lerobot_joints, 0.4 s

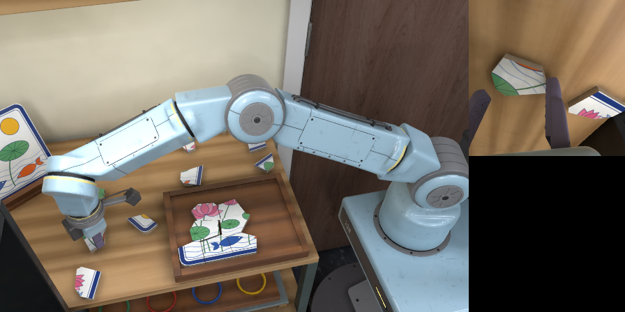R joints 14 60 22 54 -44 82 -49, 737 -56 880, 0 0 -100, -51 86 0, 62. Torso joints 469. Base. Camera 568 486 1648, -14 -67 -73, -98 21 -1
{"j1.pos": 13.8, "j2.pos": 59.9, "j3.pos": 22.4, "j4.pos": 54.3, "j5.pos": -44.1, "j6.pos": 82.0, "j7.pos": -48.6, "grip.pos": 87, "t1.pos": 468.9, "forward.pos": 0.0, "left.pos": 0.0, "turn_left.pos": 0.0}

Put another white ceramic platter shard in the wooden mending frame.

{"j1.pos": 13.8, "j2.pos": 60.5, "j3.pos": 22.3, "j4.pos": 54.9, "j5.pos": -43.8, "j6.pos": 80.5, "j7.pos": -47.9, "grip.pos": 87, "t1.pos": 468.9, "forward.pos": 0.0, "left.pos": 0.2, "turn_left.pos": 0.0}
